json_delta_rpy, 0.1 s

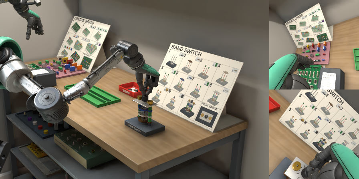R 264 -701 997, 1 0 -100, 86 -50 0, 0, tips 15 42 124, 24 49 125, 6 49 125, -10 40 64, -21 39 58. L 505 -66 1128, 0 0 -100, -100 0 0, 96, tips 15 12 123, 21 -106 124, 4 -106 125, -13 -107 122, -28 -104 102. Base. Camera -1091 -1107 1525, 89 30 -34, 32 -95 1

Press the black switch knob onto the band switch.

{"right": {"position": {"x": -0.1, "y": -0.1, "z": -1.7}, "thumb": {"thumb_x": 0.0, "thumb_y": 1.7, "thumb_z": -1.1}, "ring": {"ring_x": 0.0, "ring_y": 0.0, "ring_z": -1.0}}}
